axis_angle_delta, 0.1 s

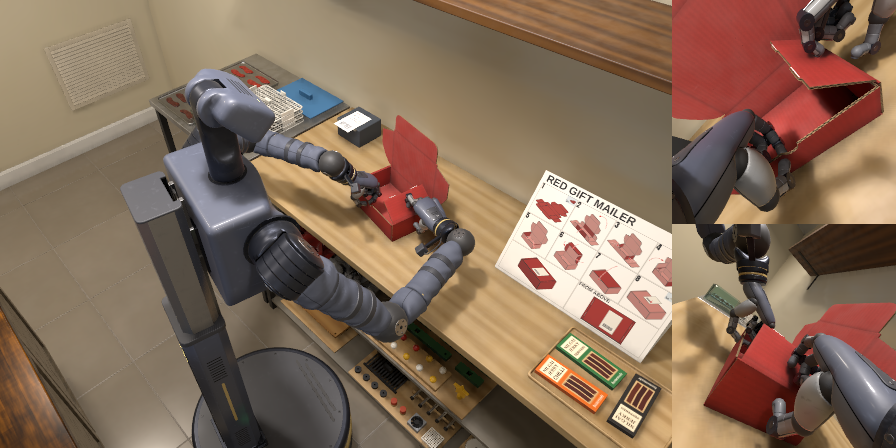R 557 23 870, 4 69 -72, 5 72 69, 28, tips 16 16 107, 16 76 107, 6 44 74, -10 40 66, -21 39 60. L 492 155 843, 1 0 -100, -100 4 -1, 0, tips 17 -36 106, 20 -50 106, 6 -45 63, -10 -42 56, -22 -42 51. Base. Camera -174 -882 1975, 34 63 -70, 86 -51 -5

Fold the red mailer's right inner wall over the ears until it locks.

right position: -0.1 1.4 -0.4; rotation: -0.93 0.07 0.35 6.2; gripper: 2.9; thumb: 0.0 0.0 0.0; index: -0.1 0.2 0.1; middle: 0.0 0.0 0.0; ring: 0.0 0.0 0.0; little: 0.0 0.0 0.0
left position: -0.1 0.0 -0.4; rotation: 0.16 0.99 0.00 0.5; thumb: 0.3 -2.1 -1.5; index: 0.4 1.7 -1.3; middle: 0.0 0.0 0.0; ring: 0.0 0.1 0.0; little: 0.0 0.0 0.0
base: 0.0 0.0 0.0
